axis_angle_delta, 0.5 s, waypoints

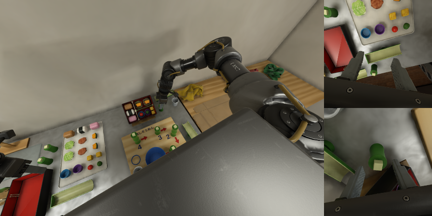R 537 -257 72, 7 16 -98, -91 41 0, 54. L 380 360 255, 0 0 -100, -57 -82 0, 54. Base. Camera 113 -35 712, 50 -28 -82, -49 -87 0

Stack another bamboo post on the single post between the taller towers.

right position: -0.1 0.0 -4.0; rotation: 0.24 -0.96 0.12 0.5
left position: 0.0 0.0 0.0
base: 0.0 0.0 0.0
